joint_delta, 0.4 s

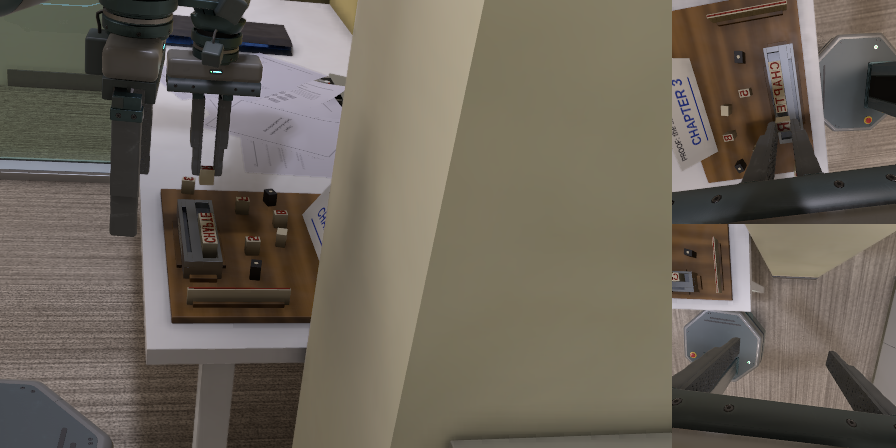R joints 11 81 -15 144 -98 95 -124, 333 -402 273, 0 0 -100, 0 -100 0, 128. L joints 69 16 -100 118 65 -86 21, 408 -8 129, 0 -1 -100, -99 -10 0, 20. Torso joints 813. Camera 404 -1240 686, 15 88 -45, 99 -10 13

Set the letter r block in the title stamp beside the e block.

L457512468459446536470495
